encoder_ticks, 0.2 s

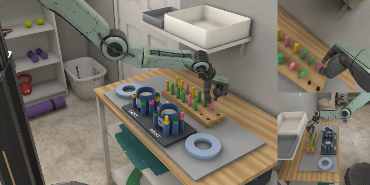R joints 5 35 46 24 -51 -42, 773 15 107, 0 0 -100, 90 44 0, 9, tips 19 36 149, 21 76 151, 8 52 89, -14 49 80. Torso joints 775. Base. Camera 259 -1115 857, 13 85 -51, 98 -17 -4
2110,2445,2570,2320,1471,1575,9,19,36,149,21,76,151,8,52,89,-14,49,80,775,0,0,2048

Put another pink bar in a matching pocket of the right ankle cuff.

2110,2445,2571,2320,1471,1575,9,19,37,149,21,76,151,8,52,89,-14,49,80,775,0,0,2048
